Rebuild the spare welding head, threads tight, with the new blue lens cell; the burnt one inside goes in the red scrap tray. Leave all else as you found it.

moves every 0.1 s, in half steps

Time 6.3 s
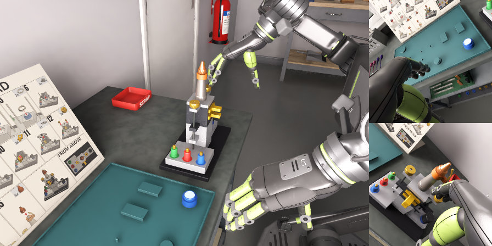C532 R534575418500600500402500518096t515488623i521606624m504606625r487607622l472604602e576539489 L535592323501600500598499481096t515512623i521394624m504394625r487393622l472396602e602584272

R502498502 L502498502
R502494502 L502492502
R502482502e500482498 L500480502e500484500
R500464502e500466498 L500464502e500468500
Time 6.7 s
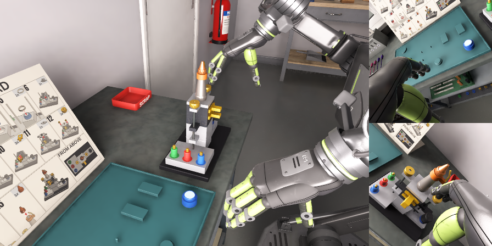C532 R535572418500600500402500518096t515488623i521606624m504606625r487607622l472604602e576538489 L535589323501600501598499481096t515512623i521394624m504394625r487393622l472396602e602582272

R500450502e500456498 L500450502e500454500
R502450502e500456498 L502450502e500454500
R502454502e500456498 L502452502e500458500
R502456502e500456498 L502456502e500460500
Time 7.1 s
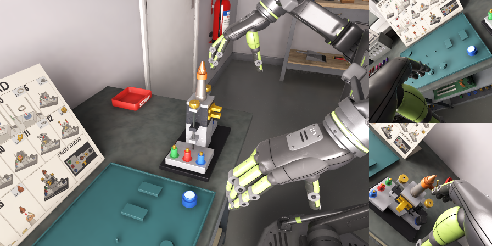C532 R535562418500600500402500518096t515488623i521606624m504606625r487607622l472604602e576528489 L535579323501600500598499481096t515512623i521394624m504394625r487393622l472396602e602572272

R502456502e500458498 L502456502e500460500
R500460502e498460498 L502460502e500464500
R500466502e498462500 L500466502e502470502
R502480502e496474500 L500478502e502482502
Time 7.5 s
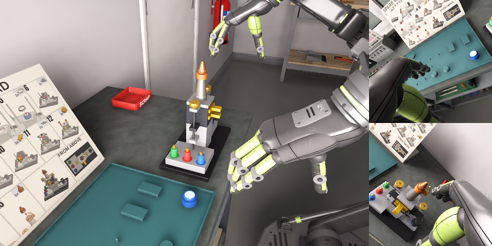C532 R534554418500600500402499518096t515488623i521606624m504606625r487607622l472604602e576519489 L534571323501600501598499481096t515512623i521394624m504394625r487393622l472396602e602564272

hold
hold
hold
hold
hold
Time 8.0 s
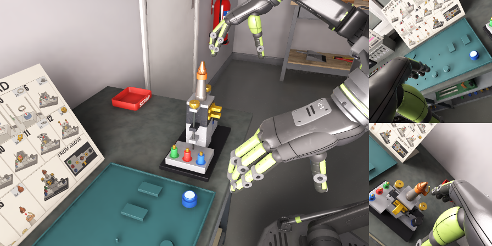C532 R534554418500600500402500518096t515488623i521606624m504606625r487607622l472604602e576518489 L535571323501600501598499481096t515512623i521394624m504394625r487393622l472396602e602563272

Lm500502500
Li498500500m500519499r500511501l500502501
Li496500500m500544485r500542494l502524507
Li495500500m502556462r502564467l506554496
Lm502543456r503553448l507562468
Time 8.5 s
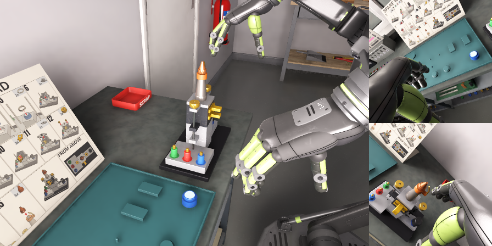C532 R534554418500600500402500518096t515488623i521606624m504606625r487607622l472604602e576518489 L535571323501600501598499481081t515512623i518394624m504437611r488435615l474421609e602563272

Li498500500m502519468r502525453l504539454
Lm501505486r501504475l502513462
Lm500501494l500499484
Lm500500495r500499497l501500495
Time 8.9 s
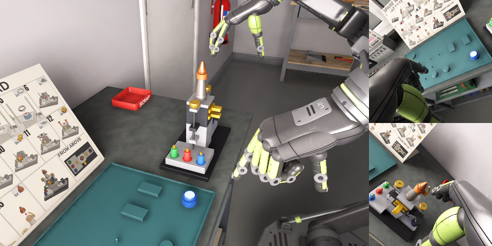C532 R534554418500600500402500518096t515488623i521606624m504606625r487607622l472604602e576518489 L535571323501600501598499481072t515512623i516395624m506457578r490460568l478461562e602563272

Rm500498500 Lr500500498
Ri498500500m500481499r500489501l500498501 Lr500500499l500500498
Ri496500500m500456485r500458494l502476507 Ll500500499
Ri495500500m502444462r502436467l506446496
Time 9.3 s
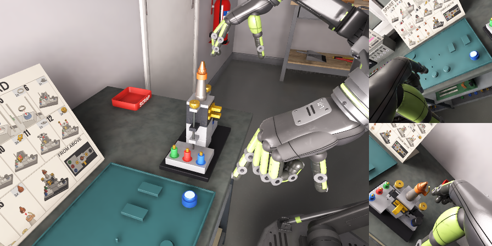C532 R534554418500600500402500518093t515488623i519606624m504586623r487592623l472599605e576518489 L535571323501600501598499481072t515512623i516395624m506456574r490460566l478461560e602563272

Rm502457456r503448447l507438468
Ri498500500m502481468r502476454l504461454
Rm501495486r501496475l502487462
Rm500499493r500500493l500501484
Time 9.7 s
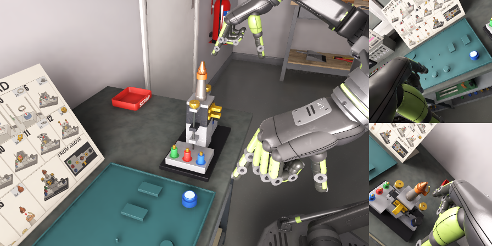C532 R534554418500600500402500518072t515488623i516605624m506544579r490540570l478539566e576518489 L535571323501600501598499481072t515512623i516395624m506456574r490460566l478461560e602563272

Rm500500495l501500495
Rr500500498
Rl500500498 L502498500e492516504
Rl500500499 Le484524508
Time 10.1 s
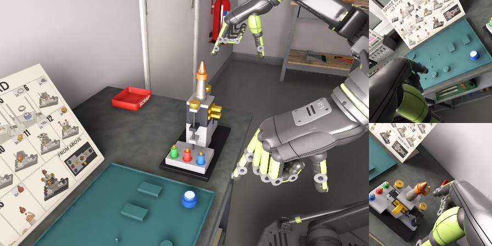C532 R534554418500600500402500518072t515488623i516605624m506544574r490540567l479539561e576518489 L535571323501600501598499481072t515512623i516395624m506456574r490460566l478461560e601564273

Le482530508
Le480530511
L504498502e476534515
Le474536517
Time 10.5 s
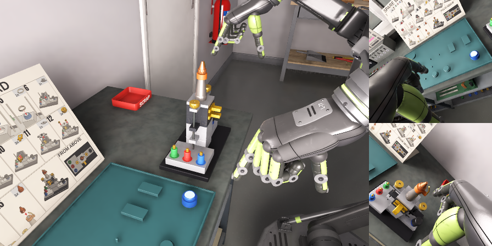C532 R534554418500600500402500518072t515488623i516605624m506544574r490540566l478539560e576518489 L535571323501600501598499481072t515512623i516395624m506456574r490460566l478461560e597571275

L502498500e471538521
Rt500501500i500499500 Lt500499500i500501500e467538525
R506498510496508502500t500512501i499489501 L496486512502506498500t500488501i499511501
R511498524492520506500 L491468530506516494500e496442484
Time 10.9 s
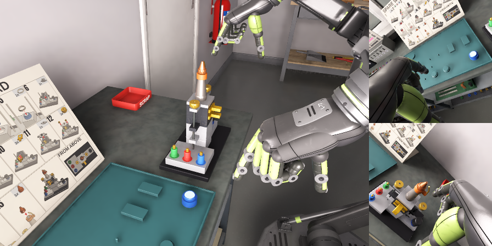C532 R535554419499600499402499520067t515491624i515602625m506544574r490540566l478539560e576518489 L534570324501600501598499479067t515509624i515398625m506456574r490460566l478461560e591576279

R515496534490528510500t500515501i500485501e519490524 L483466548508524492500t500485501i500515501e495420480
R517498536488528510500t500513500i500486500e527480523 L478482565512526492500t500487500i500514500e472454503
R517498534488528510500t500514500i500487500e527478521 L470494575514528492500t500486500i500513500e439498528
R515498536488530508500t500513500i500488500 L464498583514530492500t500487500i500512500e417522548
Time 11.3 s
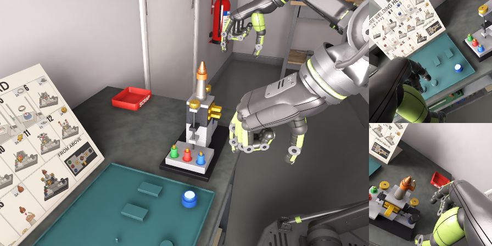C532 R537554426491599492409495540040t515509624i515584625m506544574r490540566l478539560e581515495 L530566337509599507592495460040t515491624i515416625m506456574r490460566l478461560e584566279

R515498536488530508500t500512500i500493500 L464500587514532490500t500488500i500507500e417520554
R515500536490530508500t500512499i501486499m500500499r500501499l501500499e524480517 L464500587514532490500t500488499i501514499m500500499r500500499l501500499e425516558
R517500536490530510500t500499500i500497500m501500500r500501500e528474515 L466498585514532492500t500501500i500503500m501500500r500499500
R519498534488530510500t500501500i500498500m501500500e526480515 L468498583514530492500t500499500i500502500m500500501
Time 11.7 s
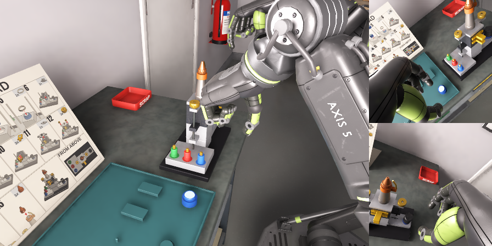C532 R540554433481597487421493560021t515521624i516571625m506544574r490540566l479539559e586512499 L522566355519597513579493439021t515479624i516429625m506456574r490460566l479461559e566570292

R519504534488530508500t502519496i502481496m500500499r500500499l500500499e526482513 L468500585512530492500t502481496i502519496m500500499r500500499l500500499
R517508534488530508500t500502500i499500500m499500500r500499500l500500501e524482511 L466498585512532492500t500498500i499500500m499500500r500501500l500500501
R515514530488530510500i499504501e514492510 L466498585512532492500i499496501r500501500l500500501
R513520526488530510500m500500501r500500501l500500501e508496504 L466500585514530492500m500500501r500500501
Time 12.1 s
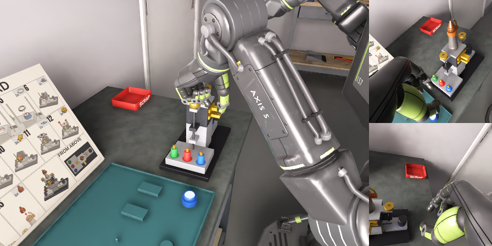C532 R543556439471594483437494577016t516525624i515569625m506544574r490540566l479539560e591509502 L515566374530594516562493421016t515475624i515431625m506456574r490460566l479461560e553571309

R513524522490530510500e508490498 L468500585514530492500
R512526518490530508500i500501500e504488492 L468498585512530492500i500499500e460482579
R510530512488530508500e494496488 L468498581512530492500e466474579
R508534506488532510500e486498482 L472500573512526492500
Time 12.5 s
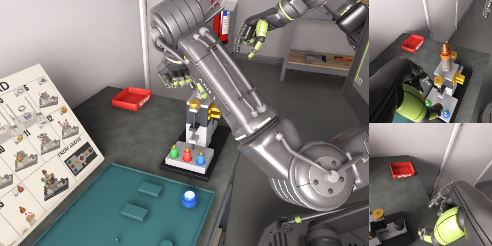C532 R544562443460590483456497590023t515521624i515573626m506544574r490540566l479539560e591507501 L508566392541590516541497409023t515479624i515427626m506456574r490460566l479461560e545568326

R504528504490526508500e487494480 L479500555508520494500
L493498526
R504500500
hold
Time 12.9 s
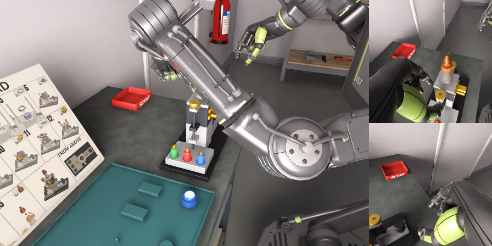C532 R544566444455588484467500594023t515521624i515573626m506544574r490540566l479539560e590506498 L505566399545588515533499406023t515479624i515427626m506456574r490460566l479461560e542565334

hold
hold
hold
L502496502
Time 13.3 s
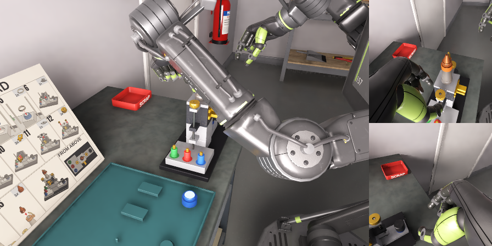C532 R544566444455588484466500594023t515521624i515573626m506544574r490540566l479539560e590506498 L505566399544588515533499406023t515479624i515427626m506456574r490460566l479461560e542565334

hold
hold
hold
B500498503
B502493515
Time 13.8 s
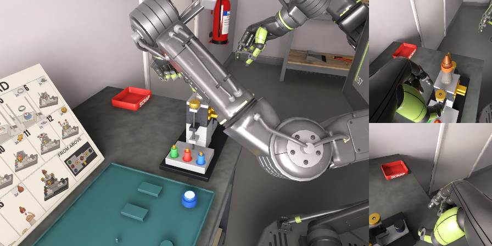C532 R544566443455588484466500594023t515521624i515573626m506544574r490540566l479539560e590506498 L505566399544588515534499406023t515479624i515427626m506456574r490460566l479461560e543565334

B505486532
B507478548
B509473559
B510470565
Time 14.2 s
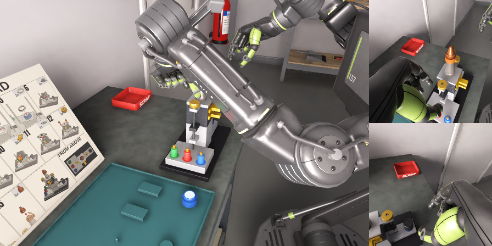C532 R538566439458588478454500589023t515521624i515573626m506544574r490540566l479539560e576507500 L505566390542588521546499411023t515479624i515427626m506456574r490460566l479461560e551565331

B510471564
B508474558
L503498496 B507479547
B505486532
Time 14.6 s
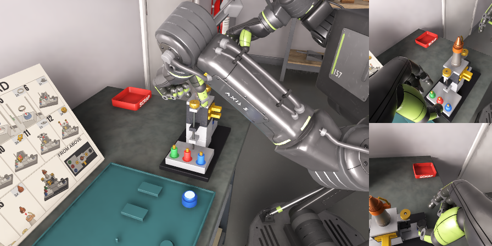C532 R531566434462588471440500580023t515521624i515573626m506544574r490540566l479539560e558506499 L507566379538588528560499420023t515479624i515427626m506456574r490460566l479461560e562565328

B502493515
hold
hold
hold
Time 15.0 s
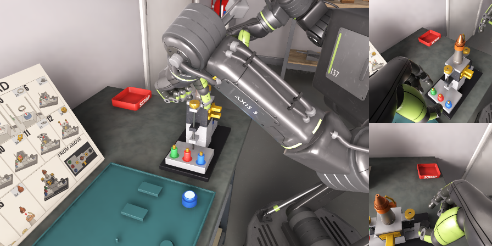C532 R530566432463588470437500578023t515521624i515573626m506544574r490540566l479539560e555506499 L508566377537588529562499422023t515479624i515427626m506456574r490460566l479461560e564565328

hold
hold
hold
hold
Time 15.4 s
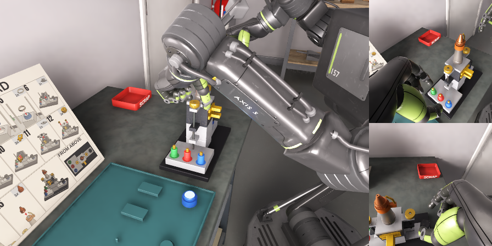C532 R530566432463588470437500578023t515521624i515573626m506544574r490540566l479539560e555506499 L507566377537588529562499422023t515479624i515427626m506456574r490460566l479461560e564565328

hold
R483498495500510500500 L502498528500506500500
R462502486500520500500 L501498557500514500500
R451516482500526500500e490492446 L499498582500520500500
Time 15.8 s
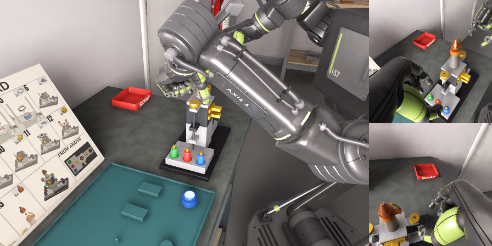C532 R524567430461588474445500584023t515521624i515573626m506544574r490540566l479539560e554507495 L508566385539588526557499418023t515479624i515427626m506456574r490460566l479461560e562564332

R453530483500528500500e492492441 L498502594500522500500
R470536488499526502500e485506447 L501512595500524500500e475486559
R487538494499520502500 L502526585500522500500e482484545
R498524499499512502500 L503540558502518501500e490494526
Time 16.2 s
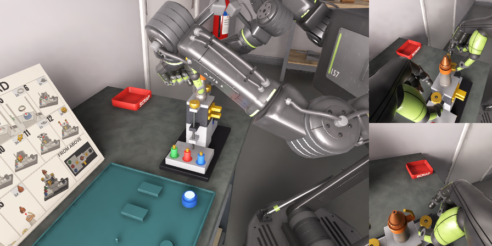C532 R518575428457588481460500592023t515521624i515573626m506544574r490540566l479539560e551507484 L508570404543588519542499409023t515479624i515427626m506456574r490460566l479461560e557561344

L502546528502514501500e498508514
L501530509
L502510501499502502500
hold
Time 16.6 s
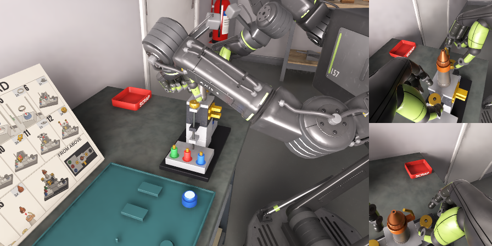C532 R518575428456588481461500592023t515521624i515573626m506544574r490540566l479539560e551508484 L508576405544588517537499407023t515479624i515427626m506456574r490460566l479461560e556562346

L503498499500500500500
hold
hold
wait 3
R504496501 L504496501
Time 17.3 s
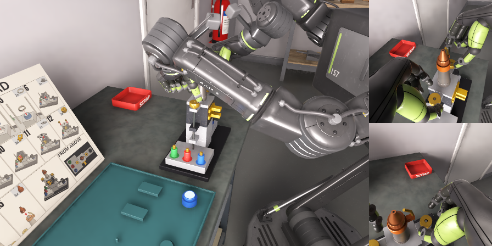C532 R518575428456588481461500592023t515521624i515573626m506544574r490540566l479539560e551508484 L508576405544588517537499407023t515479624i515427626m506456574r490460566l479461560e556562346

hold
hold
L503498499
hold
R501506498 L503508499
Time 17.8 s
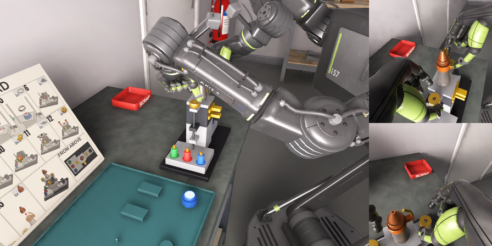C532 R518575429456588481461500592023t515521624i515573626m506544574r490540566l479539560e551508484 L508576405544588517537499407023t515479624i515427626m506456574r490460566l479461560e556563345

R501522498501500498500 L502522501
R500530500 L502528501
R499524502 L503522499
R502514501t500512500i500488500 L504514499t500488500i500512500
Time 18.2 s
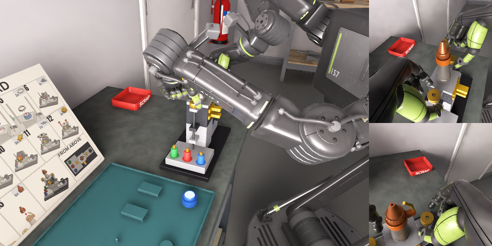C532 R518580428457588482461500592023t515521624i515573626m506544574r490540566l479539560e549510483 L508581405544588517537499407023t515479624i515427626m506456574r490460566l479461560e557566345

R504506501t501511498i501488498m500500499r500500499l500500499 L504508501t501489498i501512498m500500499r500500499l500500499
R504502501t500503500i500495500m499500500r499500500 Lt500497500i500505500m500500499
R502500501t500502500i500495499m499500500r499500500 Lt500498500i500505499
Rt501520494i503478493m500500498r500500498l501500499 Lt501480494i503522493m500500498r500499498l500500499
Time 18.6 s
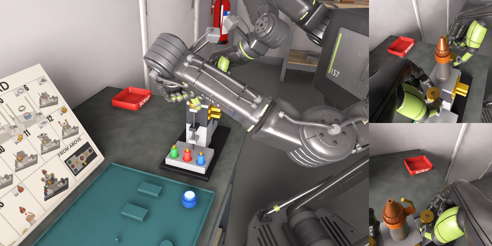C532 R518581429457588482461500592013t515527624i515566626m506544574r489540566l478539559e548511482 L508582405544588517537499407013t515473624i515434626m506456574r490460566l479461559e557567345

Rt504537484i507463482m501500497r501500497l501500497 Lt504463484i507537482m500500497r500500497l501500497
R502498501500492500500t506544477i510457474m501500497 L503498499500492500500t506456476i510543474m500500497
R502498501502478501500m500500497r500500497 L505498497500478500500t506457477i509542474m500500497r500500497
R501496503500466500500t506543477i510457474m500500497r500500497l501501498 L505498497500466500500t506457477i510543474m500500497r500500497l501500498
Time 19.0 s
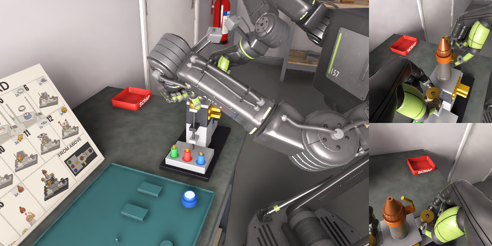C532 R518581428458588479455500589008t515530624i515563625m507544571r490540563l479539557e549511484 L508582405543588520544499410008t515470624i515437625m506456570r490460562l479461557e558568342

R501496504500458500500t505541479i509458476m500500497l501501498 L503498497500458500500t506459479i509542476m500500497l501500498
R499496504499454502500t504537482i508460479m500500497r500500497l500501498 L503498497500452500500t506463482i508540478m500500497r500500497l500500498
R499498504499450502500t504534484i508463481m500500497l500500498 L505498497500450500500t505466485i507537482m500500497l500500498
R499498504498448499500t503531487i506467484m500500497r500501497l500500498e520510576 L505498497500448500500t505470487i506533484m500500497r500499497l500500498
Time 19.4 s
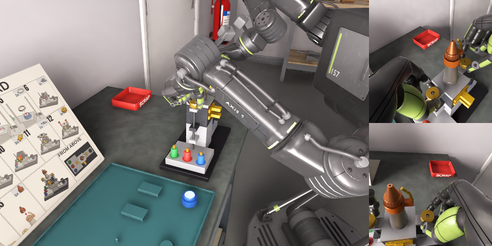C532 R518581429467588466427499569008t515530624i515564625m507544567r490540559l479540554e551512497 L508582405533588533571500430008t514469624i516436625m506456567r490460559l479461554e564574332

R497496503500446500500t504528489i506469487m500500497l500501498 L505498497500446500500t504472489i505531487m500500497l500499498
R497496503500448500500t503526490i505471488m500500497l500501498 L505498497500448500500t504474490i504528488
R497498503500452500500t503525491i505473489m500501498r499501498 L505498497500450500500t504476491i504527489m500499498r499499499l500499499e517498474
R499498502500456500500t503524492i505475490l500501499 L506498500501454498500t504478492i502525490l500499499
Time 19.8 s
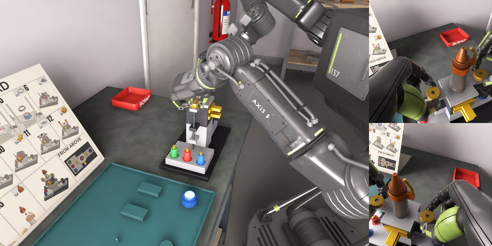C532 R518581429483588457407500537009t515530624i515563625m507544563r490541557l479541552e556516513 L508582405518588543593500462008t514470623i519436626m506456564r490459557l479460552e569576325

R499496502500460500500t502522492i504476491r499501499 L506498500500460500500t505478493r499499499
R500496500497468501500t501511497i501487496 L505498497500470500500t503489497i502513496
R499496497497478501500t502499500i491500499m500499500r501500501l500499500 L505498497500478500500t499499500i503500500m500501501r501500500l500501501
R501498503500488500500t502497500i498502499 L503498499500488500500t499501499i503498500r501501501
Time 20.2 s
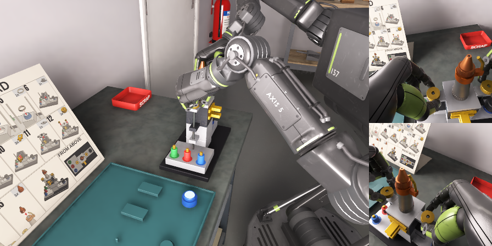C532 R517581429493588453401499513011t514528624i516564626m507545563r490542556l478542551e559520521 L508582405507588546599500485010t515471624i517436626m507455563r490458557l478459552e570576323

Rt501496500i499504500 L502498501500494500500t499503500i502496500
R502498501500506500500t501494500i500506500m500500502r500499502l500500501 L502498501500504500500t500506500i501494500m500500503r500501502l501500502
R503498499500518500500t500495500i500506500m500500506r499500504l501498503 L500498500500518500500i498495500m500500506
R505500504500526500500t500498500i500503500m500501507r499499503l501499505 L500498494500526500500i497498500m500500506r499499505l501501505
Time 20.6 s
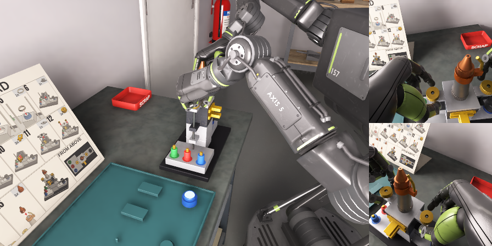C532 R517581429492588454401500517019t515523624i515570625m507544565r491541559l478540552e559520520 L508582405509588546598500482018t514476624i519430626m507456566r491460559l479460554e570576323

R504500514500528500500m499500506e495484482 L501496484500528500500t501501500m500500506r500500504l500501504
R503498522500524500500i500499500m499500505r500500504l500500502e502488492 L503498476500526500500i498501500m500500505r500501504l500501504
R503496524502518501500m500500502l500500502 L504498474500520500500r500501503
R502498520500512500500m500500502 L503498478500512500500l500500502
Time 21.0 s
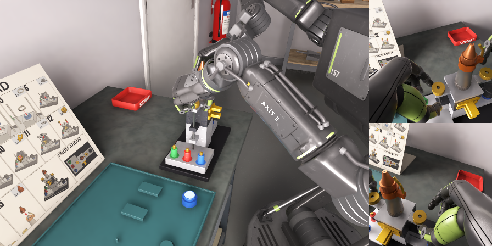C532 R517581433484588456406499534020t515523624i515571625m506544572r490541563l478539556e559518519 L509582401517588544593499464019t515477624i515430626m507457573r490460564l479461558e571575322

R501498511500506500500m500500502r500500502l500500502 Lr500500502
Rr500500502l500500502
Lm500500501
Rm500500501 Lr500499501
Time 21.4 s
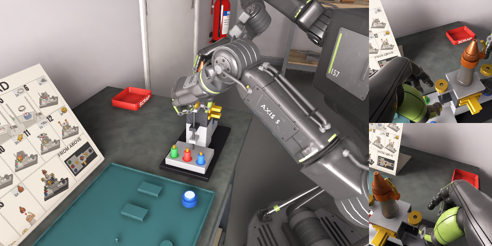C532 R517581435483588456407500536019t515523624i515571625m506543574r490541566l478539559e559518519 L509582399518588543593499462019t515477624i515430626m507457574r490460565l478461559e572575321

R513498493 L494498506
R529498482 L477498518
R531498476 L474498523
R515498478 L489498522
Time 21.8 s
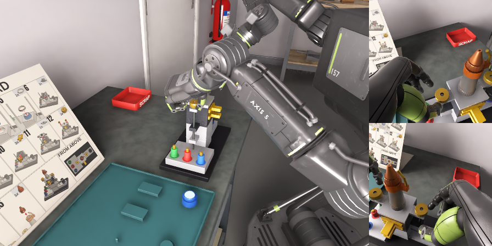C532 R522581431482588456407499536019t515523624i515571625m506543574r490541566l478539559e558517516 L504582403518588543593499462019t515477624i515430626m507457574r490460566l478461559e569575325

R500498479 L503498518
R497498478 L509498519
R497498476i501496500 L509498524
R499500477 L507498523t505495501
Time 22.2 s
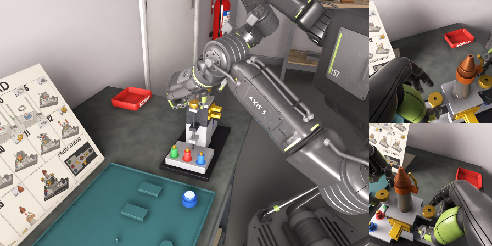C532 R520581427482588457407499537022t515523624i514577626m506543574r490541566l478539559e555516512 L506582406518588543593499462025t511483624i515430626m507457574r490460566l478461559e567575327

R503500478i502491499 L505498525t506493501
R507498479i502489499 L499498523t506490500
R503498484i502488498 L503498518t504489499
R490498491i501488498 L515498507t501491499
